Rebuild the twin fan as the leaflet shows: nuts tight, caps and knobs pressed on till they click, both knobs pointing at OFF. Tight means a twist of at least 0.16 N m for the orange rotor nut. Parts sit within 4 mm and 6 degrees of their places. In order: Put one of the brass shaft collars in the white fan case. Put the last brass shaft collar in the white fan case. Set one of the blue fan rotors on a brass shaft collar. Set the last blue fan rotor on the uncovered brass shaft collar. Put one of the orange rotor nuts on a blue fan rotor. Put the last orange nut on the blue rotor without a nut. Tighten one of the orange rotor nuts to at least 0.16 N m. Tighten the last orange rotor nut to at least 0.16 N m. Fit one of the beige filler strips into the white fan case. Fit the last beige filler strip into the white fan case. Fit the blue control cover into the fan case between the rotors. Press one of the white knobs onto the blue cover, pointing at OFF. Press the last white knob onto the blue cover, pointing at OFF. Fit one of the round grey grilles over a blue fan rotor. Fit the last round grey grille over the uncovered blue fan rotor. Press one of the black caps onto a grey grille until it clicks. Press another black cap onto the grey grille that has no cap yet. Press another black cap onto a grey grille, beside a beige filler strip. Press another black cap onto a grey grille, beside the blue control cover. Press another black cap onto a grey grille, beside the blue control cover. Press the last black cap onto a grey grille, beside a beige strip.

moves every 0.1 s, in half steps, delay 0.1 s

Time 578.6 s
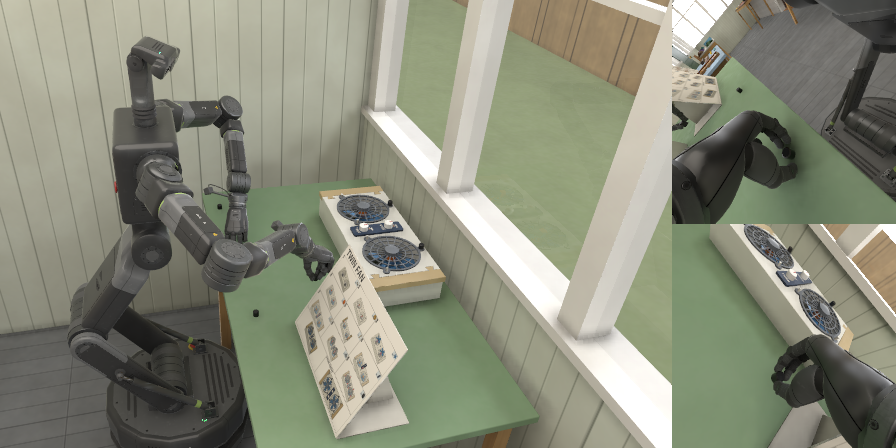C532 R501770613500600500580500559007t515534624i525559625m506554625r490541557l479541552e445702531 L427791673500600500499500600030t515476624i524431625m506431625r490460566l479461559e413706764

R608444513499554498500
R608450513497554499500r500501499
R611460512497554499500e560496577
R614472513499556498500e561496589
R609482513499554498500e554498592
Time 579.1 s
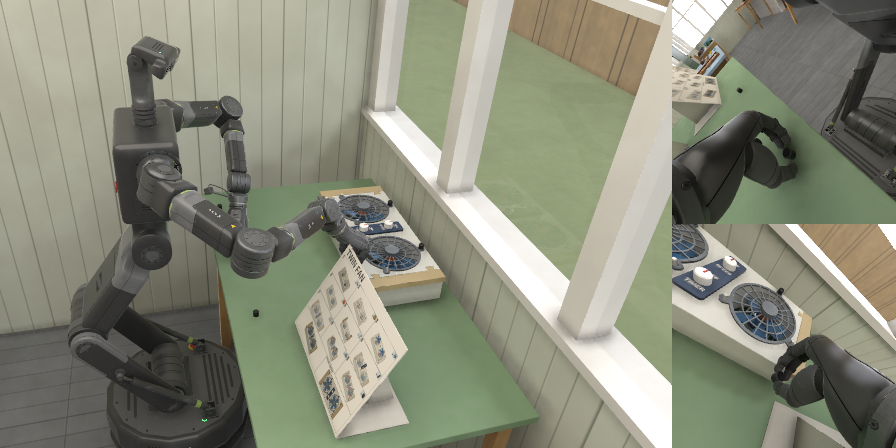C532 R528758616500600500598500518007t515534624i525559625m506554625r490542556l478542551e459703547 L427791673500600500499500600030t515476624i524431625m506431625r490460566l479461559e413706764

R598492511499550498500e550502598
R579498508499540498500
R559500506499530498500
R536500502499518498500
R515500500497508499500
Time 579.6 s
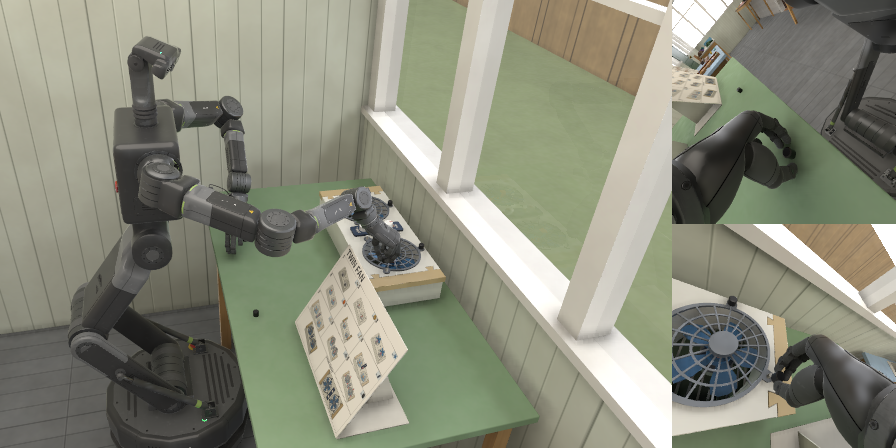C532 R551756619499600500598501479007t515534624i525559625m506554625r490542556l478542551e470702568 L428791673500600500499500600030t515476624i524431625m506431625r490460566l479461559e413706764

hold
R498498501499500498500
hold
Rt504520492i497487495m500493496r500501500
hold
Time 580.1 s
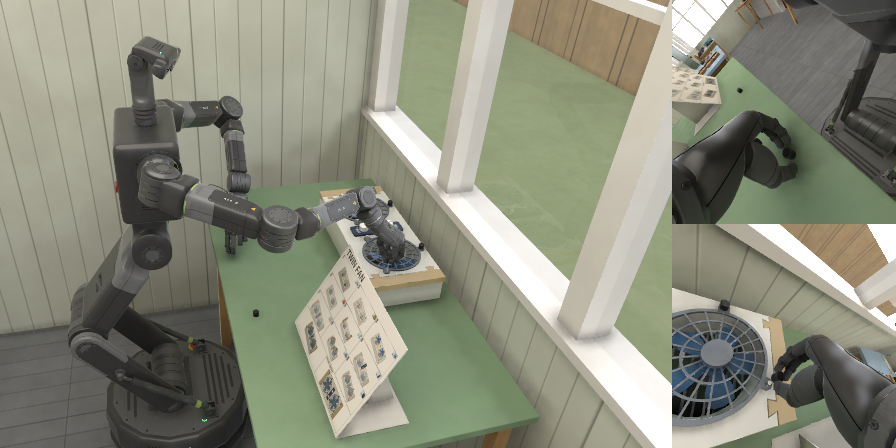C532 R554756619500600500597500475007t515534624i525559625m506554625r490542556l478542551e471702571 L427791673500600500499500600030t515476624i524431625m506431625r490460566l479461559e413706764

hold
R496498500
hold
L497498499
hold
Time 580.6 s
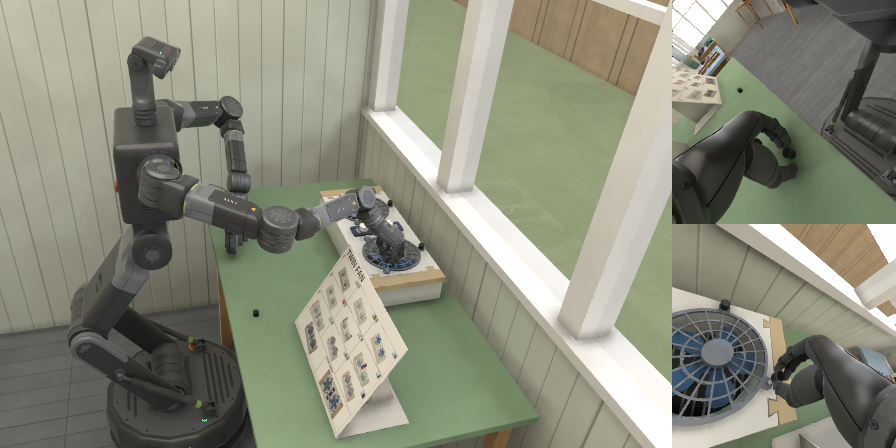C532 R553756619500600500597500475007t516534623i525559625m507554624r490543556l478542551e471703571 L428791673500600500499500600030t515476624i524431625m506431625r490460566l479461559e413706764

hold
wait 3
R495502498 Lt500495500i500503500m500504500
R494510496
R494516496m499493498 Lt500495500i500503500m500504500
R497518499 L497498499t500496500i500503500m500504500
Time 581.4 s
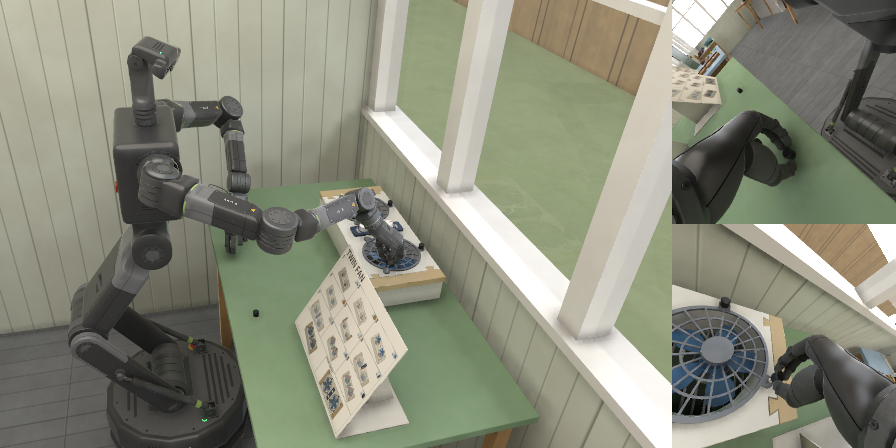C532 R553758618500600500597500475008t516534623i525559625m507554624r490543556l478542551e471703570 L427791673500600500499500600023t515472624i524433625m506434625r490460566l479461559e413706764

R498516501 Lt500496500i500503500m500504500
R498514501 Lt500496500i500503500m500505500
R498512501t503513496i497490496m500496498r500500499 Lt500496500i500503500m500505500
R498512501 Lt500496500i500504500m500505500
Lt499501500m500499500
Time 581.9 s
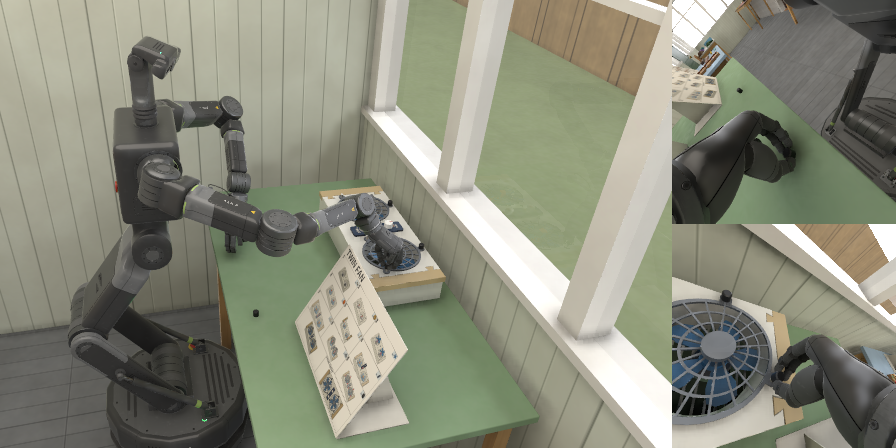C532 R553762618500600500597500475008t516534624i524559625m506554625r490543556l478542551e470705571 L427790673500600500499500600013t516467625i524438625m506440626r490460566l479461559e413706764

Rt502514495m500497498 Li500504501
Lt500497499i500499500m500502499
Lt501487497i499502499m500507498r500500499l500500499
R497498499 Lt502481494i499505497m499509497r500500497l500500497
Li499507497m499509496
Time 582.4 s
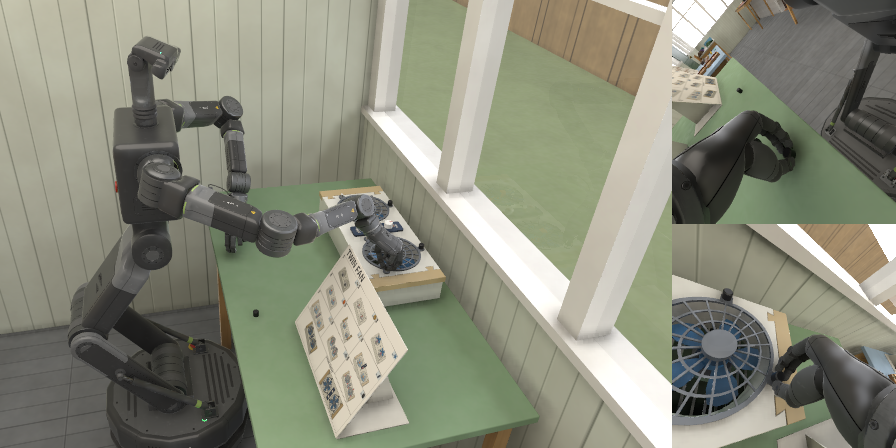C532 R553763618500600500597500475008t516534624i524559625m506554625r490543556l478542550e470706571 L427790673500600500499500600011t515466624i524439625m507440625r490460566l479461559e413706764

Li499508497r500500497l501499497
Lt501485495m500509496r500500497
Rt501514495 Lr500500497l501499498
hold
Lr500500497l500500498
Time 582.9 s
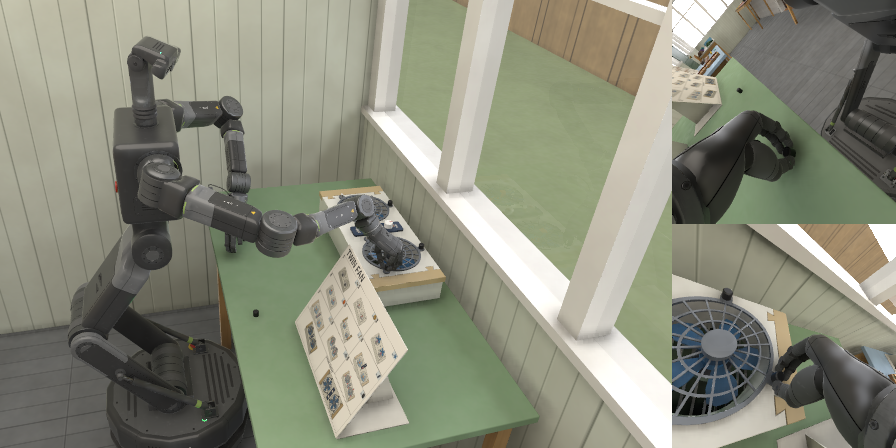C532 R553763618500600500597500475008t516534624i524559625m507554625r490543556l478542550e470706571 L427791673500600500499500600009t516464624i524440625m506441625r490460561l479459555e413706764

hold
Lr500499497l500500498
L498496501
Rt501515495i498489496 L498490501
L504480500500496500500r499499499l500499499
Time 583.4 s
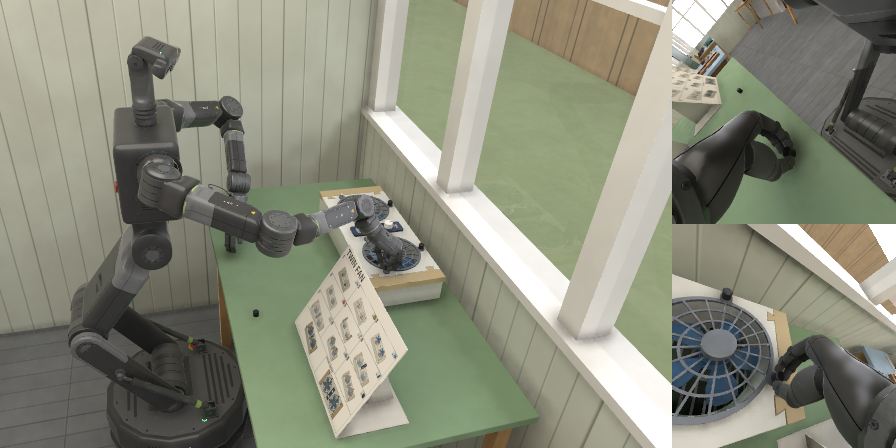C532 R553763618500600500597500475008t516534623i524559625m507554625r490543556l478542550e470706571 L427790673500600500499500600009t516464624i524440625m506441625r490459557l479459552e413706764

Rm499496498 L516468502500492500500
Rt501516495i498488496 L535458505500484500500
Rm500495498 L555450507500476500500r500498499e502468506
L578450511500466500500e504468505
L598452511499458498500e506476500
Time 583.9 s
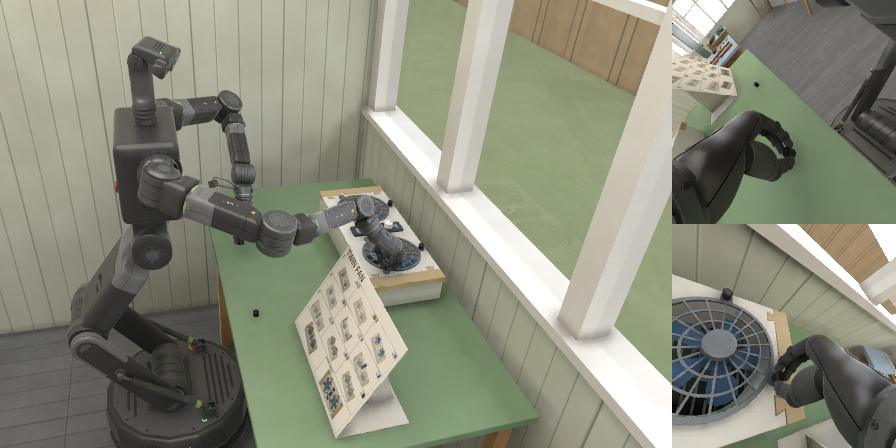C532 R553763618500600500597500475007t514534623i525559625m506555625r490543556l478542550e470706571 L436781674500600500487500599009t516464624i524440625m506441625r490458556l478458551e412701765

Rt503516494 L610456515499452498500e510484494
Rt503517494i497488495 L615456515499452498500
R496498500m499494497 L615460515500450500500
Ri496487495 L615460515500450500500t502483494i498509498m499510496
R497500499t504518494 L615458515502450499500t502482493i498509497m499511495
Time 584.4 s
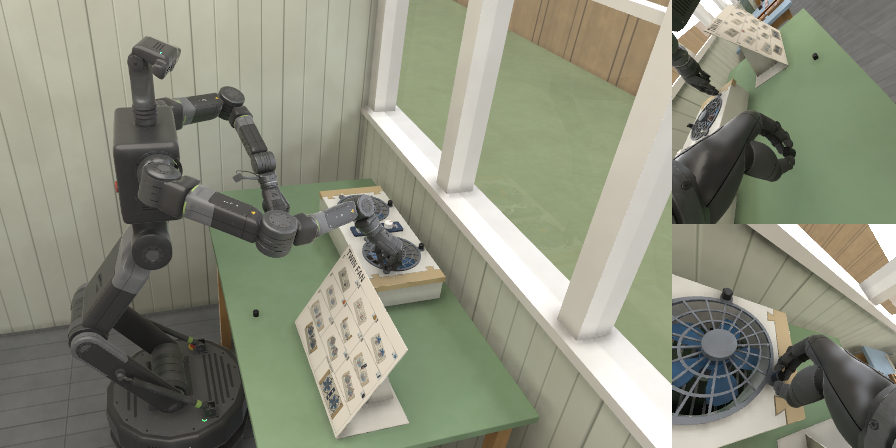C532 R553763618500600500597500475007t515534623i525559625m506555625r490543556l478542550e470706571 L464771678500600500448500585009t516464624i524440625m506441625r490457556l478458551e415697764

R497506499i497487495 L616456514501450497500t502481492i498510496e535486470
R497512499 L616458514501450497500t502479492i498511496m500511495e539484464
R497514499t502519493 L616458514499450498500e541486459
R497512499i498486495 L615460515500450500500e542486454
R496518500 L616464514502450499500
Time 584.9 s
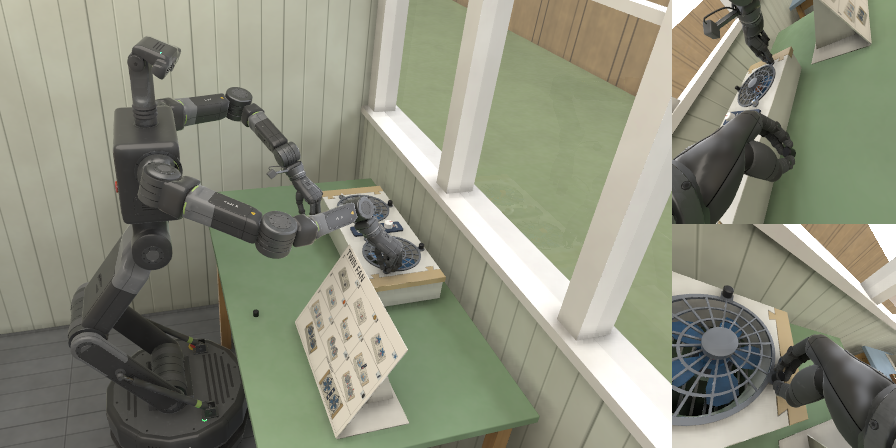C532 R553765618501600500597499475007t515535624i524559625m506553624r490543556l478542550e470707571 L493761682500600499417500556008t516464624i524440625m506442625r490457556l478458551e424694756

R497518499 L616472514502450499500
R497518499i497485494 L621480514501448497500
R497510499 L615488515501452497500
R497500499 L603496513502456499500e544502414
R497494499 L583500511502464499500
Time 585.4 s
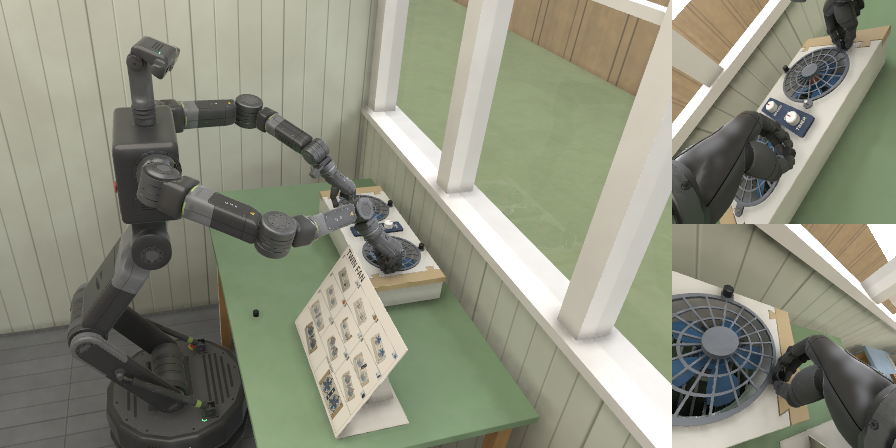C532 R553765618501600500597499475006t515535623i525559625m506552624r490543556l478542550e470707571 L520756685500600499402500520008t516464624i524440625m506442625r490457556l478458551e436693740

R497490499 L560502508501474497500
R496488500t504520492m500497499 L535502505501484497500
L514500503
hold
hold
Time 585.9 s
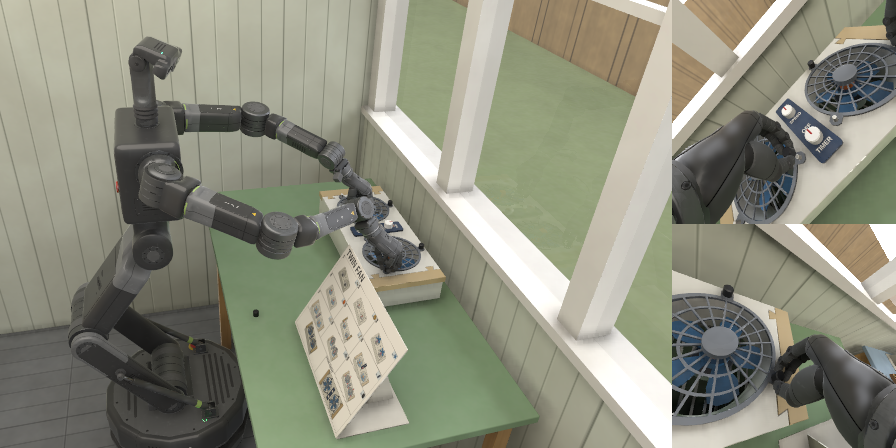C532 R553765618500600500597500475006t515535624i525559625m506553625r490543556l478542550e470707571 L534756686500600500400500499008t516464624i524440625m506442625r490457556l478458551e441694726

hold
hold
hold
L494496502
hold
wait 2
